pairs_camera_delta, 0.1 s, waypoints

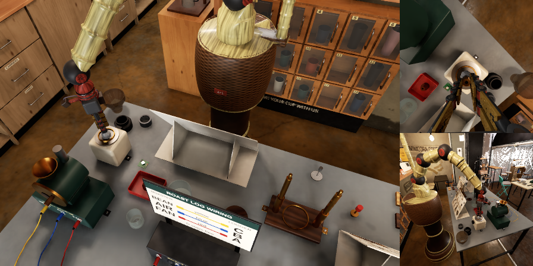R -386 -26 1150, 4 61 79, -37 -72 58, 19. Camera 1062, -2 -62 -78

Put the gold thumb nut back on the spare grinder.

position x=+0 y=+1 z=+2 rotation rx=-0.4 ry=+0.1 rz=+0.2 grip=-7
